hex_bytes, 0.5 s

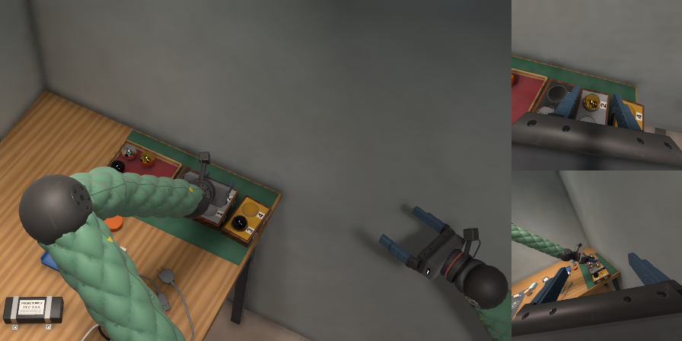R 432 1347 837, -71 9 70, 70 13 70, 110. L 44 1579 1091, 31 64 70, 92 0 -40, 58. Camera 1681, 7 81 58, 100 -9 0

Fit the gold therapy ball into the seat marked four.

8037FC7F68008008000007E580682A8027E9807780
